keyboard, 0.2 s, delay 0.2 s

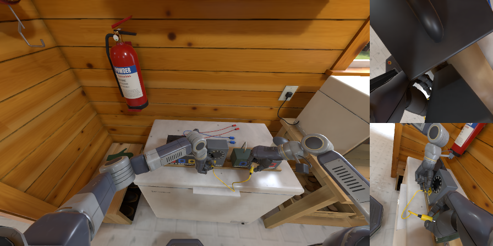R 302 531 289, -12 99 -12, -82 -4 57, 2, tips 15 35 124, 16 59 125, 7 45 62, -10 43 56, -22 42 51. L 140 621 352, 80 60 2, 60 -80 4, 11, tips 14 -35 123, 24 -61 125, 6 -60 124, -10 -41 61, -21 -40 56. Base. Head 0 42. Camera 689, 0 67 74, 100 0 0

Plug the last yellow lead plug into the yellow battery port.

R> x2 L> z16 thumb 0 -1 0 index -1 0 0 middle 0 2 0 ring 0 0 1 little 0 0 1
